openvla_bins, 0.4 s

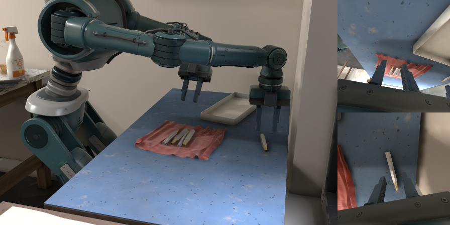R 289 43 1196, -1 95 31, 99 5 -11, 36. L 72 -51 1410, -23 94 -25, 93 13 -36, 34. Base. Camera 475, 1 -95 -32

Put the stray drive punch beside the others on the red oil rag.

125 149 135 128 128 128 74 128 128 128 128 128 128 80 128 128 128
